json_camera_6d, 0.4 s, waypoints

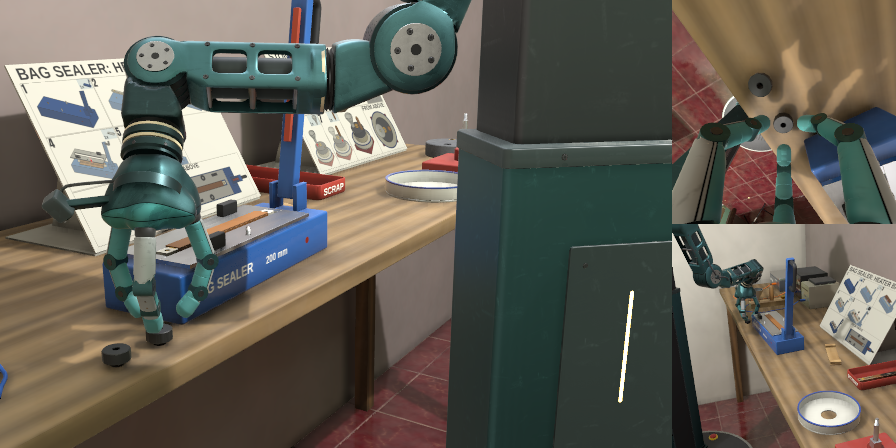R -184 87 784, 0 97 26, -3 -26 96, 38, tips 0 -28 153, 23 14 152, -23 13 153. Base. Camera 326, 0 -97 -26
{"arm": {"position": [-0.184, 0.087, 0.784], "rotation": [-1.000, 0.003, -0.029, -0.029, -0.262, 0.965], "gripper": 0.038, "thumb": [0.000, -0.028, 0.153], "index": [0.023, 0.014, 0.152], "middle": [-0.023, 0.013, 0.153]}, "base": [0.000, 0.000, 0.000]}

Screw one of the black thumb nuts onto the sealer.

{"arm": {"position": [-0.184, 0.108, 0.788], "rotation": [-1.000, 0.009, -0.029, -0.030, -0.260, 0.965], "gripper": 0.038, "thumb": [0.000, -0.028, 0.153], "index": [0.023, 0.014, 0.153], "middle": [-0.024, 0.013, 0.153]}, "base": [0.000, 0.000, 0.000]}
